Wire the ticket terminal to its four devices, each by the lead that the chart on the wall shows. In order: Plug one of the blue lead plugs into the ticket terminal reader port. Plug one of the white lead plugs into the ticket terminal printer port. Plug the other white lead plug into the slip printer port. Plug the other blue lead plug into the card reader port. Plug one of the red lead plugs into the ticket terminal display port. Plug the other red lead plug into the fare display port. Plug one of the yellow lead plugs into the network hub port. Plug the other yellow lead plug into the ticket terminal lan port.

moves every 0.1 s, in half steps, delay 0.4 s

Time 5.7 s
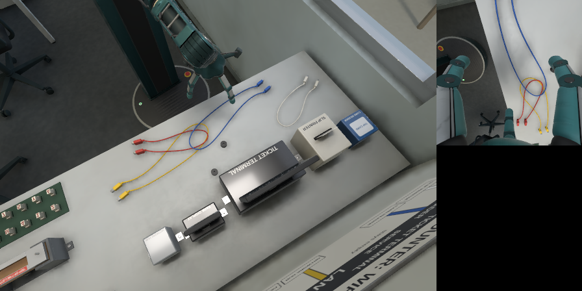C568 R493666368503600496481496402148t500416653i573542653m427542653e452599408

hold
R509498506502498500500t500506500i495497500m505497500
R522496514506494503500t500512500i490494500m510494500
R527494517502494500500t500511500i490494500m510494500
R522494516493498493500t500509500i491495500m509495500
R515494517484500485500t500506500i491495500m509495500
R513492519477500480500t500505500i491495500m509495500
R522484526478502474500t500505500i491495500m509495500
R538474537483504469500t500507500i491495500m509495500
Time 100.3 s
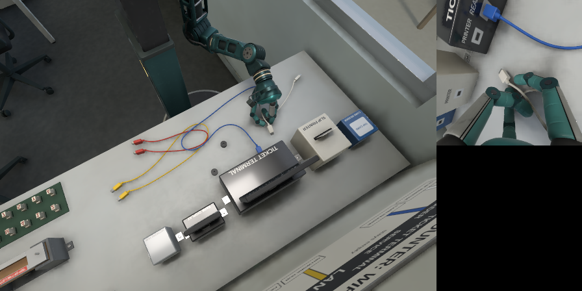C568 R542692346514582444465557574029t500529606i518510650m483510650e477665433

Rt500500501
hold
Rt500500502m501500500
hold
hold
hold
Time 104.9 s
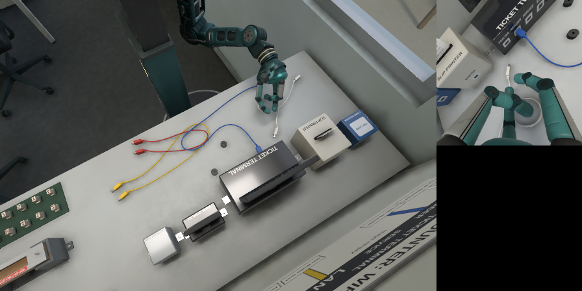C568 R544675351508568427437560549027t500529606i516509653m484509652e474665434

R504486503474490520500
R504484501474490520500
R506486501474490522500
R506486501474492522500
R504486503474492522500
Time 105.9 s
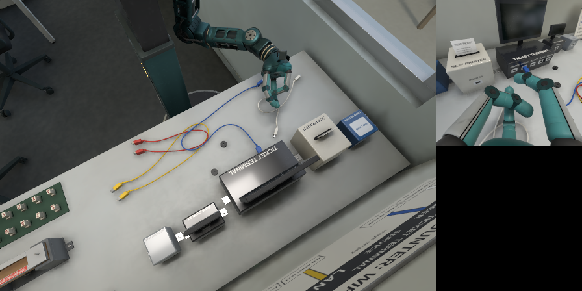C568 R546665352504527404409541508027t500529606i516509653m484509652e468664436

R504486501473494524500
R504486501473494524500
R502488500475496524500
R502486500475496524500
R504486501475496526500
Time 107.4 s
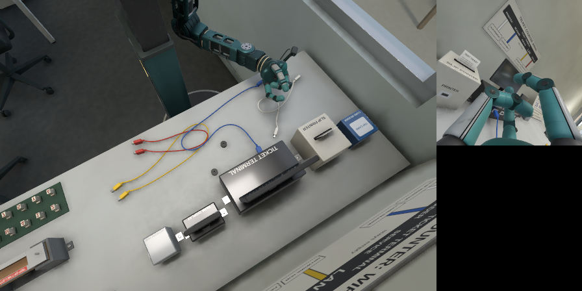C568 R550653352521464409406468491027t500529606i516509653m484509652e466663440

R504490499475500526500
R502490498475500526500
R502492500475500524500
R502492500473500524500
R502494498473498524500
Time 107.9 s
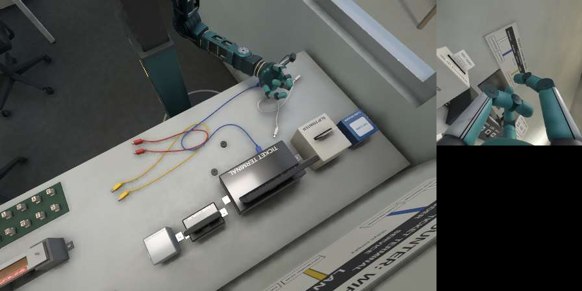C568 R551650352532450420416445501027t500529606i516509653m484509652e468663442

R502494498475498524500
R502494500475500526500
R502492500473500526500
R502492498475500526500
R502494498475502526500
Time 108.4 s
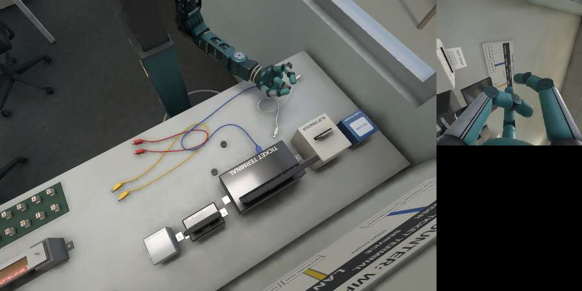C568 R552647353545441433431429515027t500529606i516509653m484509652e470663443

R502494500477502526500
R504494501477500526500
R502496500477500526500
R502496498477500526500
R502496498479502529500
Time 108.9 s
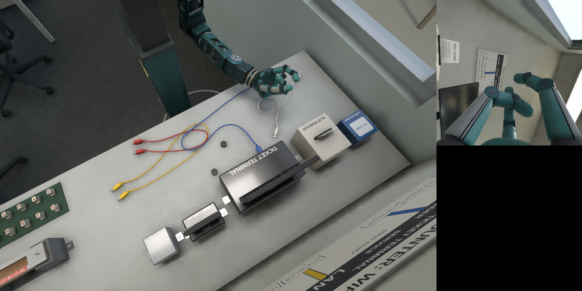C568 R553646353560440447450420534027t500529606i516509653m484509652e472664444

R502496500479502529500
R502498500479500529500
R502498498479500529500
R504498499479502529500
R504498501479502527500
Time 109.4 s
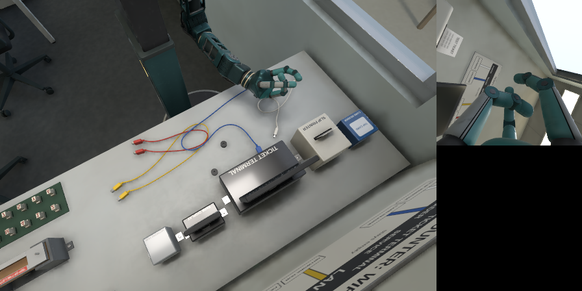C568 R554645353575448459471419551027t500529606i516509653m484509652e474664444

R502498500481500529500
R502498500481500529500
R504498501481500529500
R504500501481500529500
R504502501480502531500
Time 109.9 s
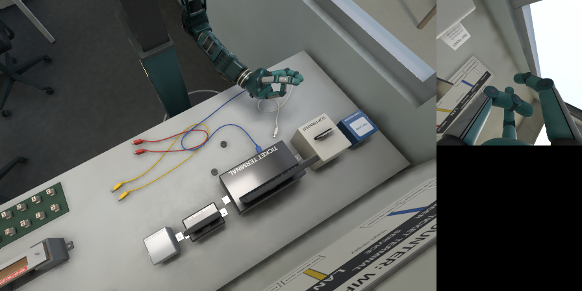C568 R556645353587463468493426567027t500529606i516509653m484509652e476664443

R504502501480502531500
R504502501483500529500
R504502501483500529500
R504502501482500531500
R506504503482500531500
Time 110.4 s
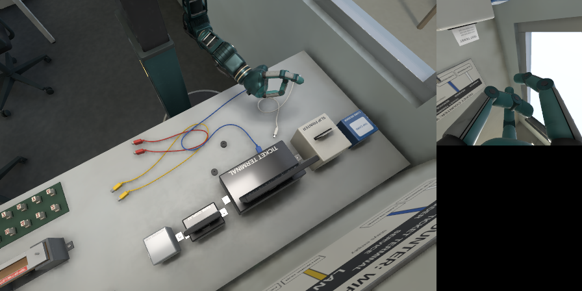C568 R557646354595484472513440579027t500529606i516509653m484509652e477664440

R506506503482500531500
R506506501484500532500
R506506501484500532500
R506508501484500532500
R506510501486502532500
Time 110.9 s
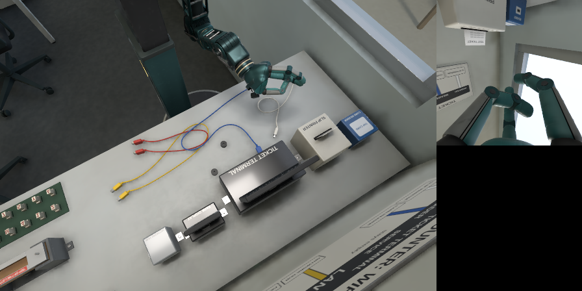C568 R558647354596507473528460588027t500529606i516509653m484509652e478665437

R506512501486502532500
R506514503486502534500
R508512503488502534500
R508514501488502534500
R508516501488504532500
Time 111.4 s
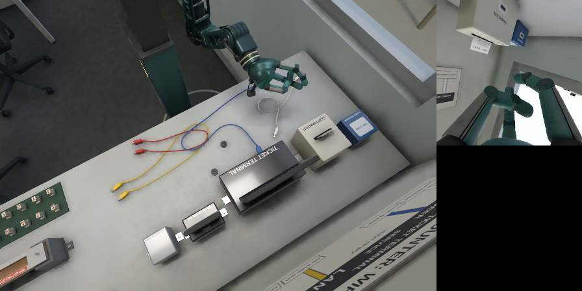C568 R559651354590531469537483591027t500529606i516509653m484509652e480665432

R509518504490504533500
R508518503492504531500
R504512501496504522500
R502504500499502508500
hold
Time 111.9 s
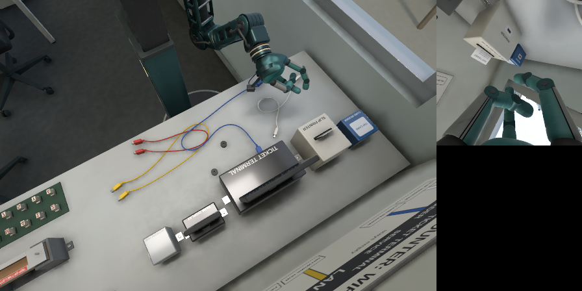C568 R561655355575554462541506591027t500529606i516509653m484509652e485665427

hold
R504508501498502514500
R508518501495506530500
R510522502494508533500
R510522502494510533500
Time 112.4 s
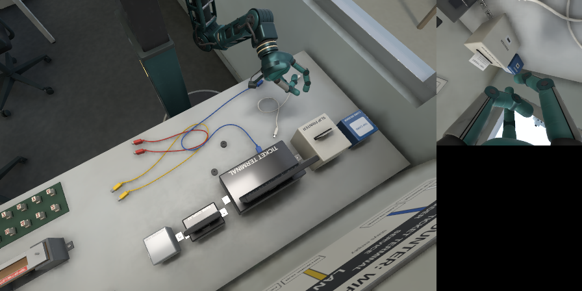C568 R561657355569560460542512590027t500529606i516509653m484509652e487665425

R509522504496510534500
R509522504496510534500
R510520502498512534500
R510520502498512534500
R508520501498512534500
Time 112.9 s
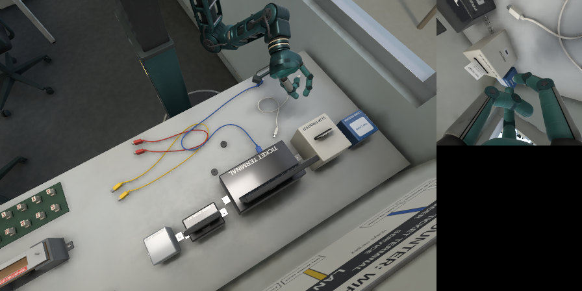C568 R563663355546575452543529586027t500529606i516509653m484509652e496664422

R508520501498512534500
R508518501498512534500
R510518502498512534500
R510518502500510533500
R508518501501508531500
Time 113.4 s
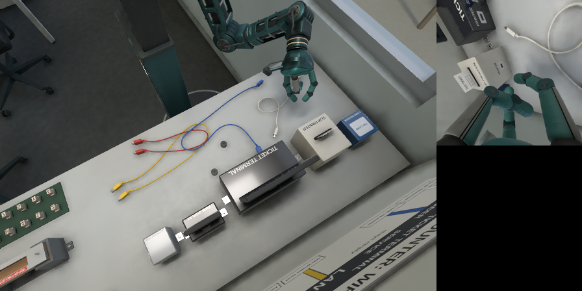C568 R564669356514583447540544580027t500529606i516509653m484509652e509661420

R508518501501506529500
R508516501502504523500
R504510501502502513500
hold
hold
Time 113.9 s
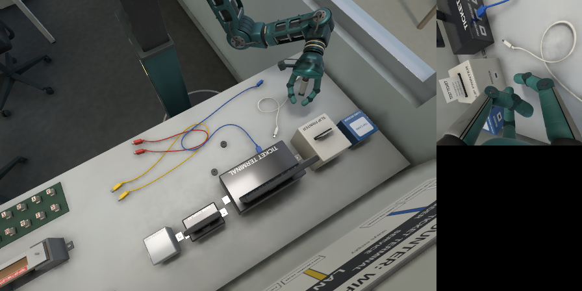C568 R565674356484583446532556577027t500529606i516509653m484509652e520656418

hold
B499500500
B491500500
B476500500
B461500499
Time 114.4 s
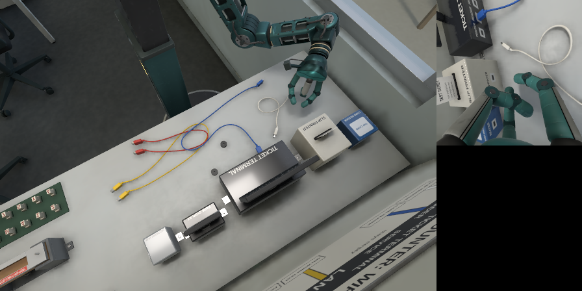C568 R566675356479582447530557577027t500529606i516509653m484509652e522655418

B451500499
B448500499
R498500500 B452500499
B462500499
B478500499
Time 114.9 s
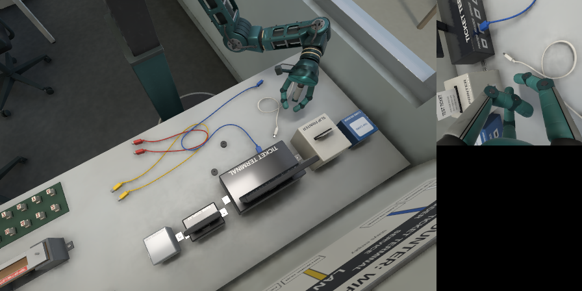C568 R553675349479582447530557577027t500529606i516509653m484509652e509655410

hold
hold
hold
hold
hold
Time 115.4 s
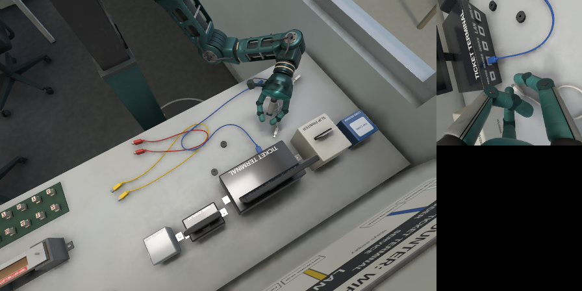C568 R537675340479582447530557577027t500529606i516509653m484509652e494655402

hold
hold
hold
hold
hold
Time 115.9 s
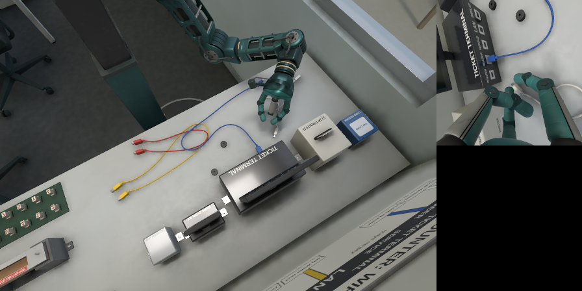C568 R538675340479582447530557577027t500529606i516509653m484509652e495655402

R509504506
R520512514
R531518520
R537520523
R539520523
